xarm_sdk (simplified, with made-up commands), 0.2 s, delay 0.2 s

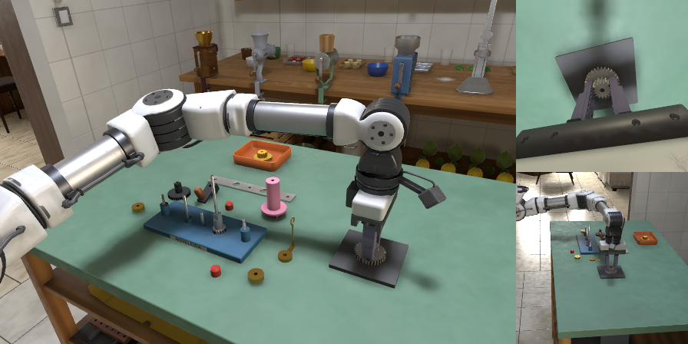R 587 -483 28, 0 0 -100, -98 18 0, 24. Base. Camera 51 -495 458, 82 33 -47, 34 -94 -6
arm.set_servo_cartesian([586.7, -482.5, 28.0, -180.0, 0.1, -100.2])
arm.set_gripper_position(185)
base.move(0.0, 0.0, 0.0)

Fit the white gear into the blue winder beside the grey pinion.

arm.set_servo_cartesian([586.6, -477.4, 38.9, -180.1, 0.2, -100.2])
arm.set_gripper_position(3)
base.move(-0.2, 0.1, 0.0)
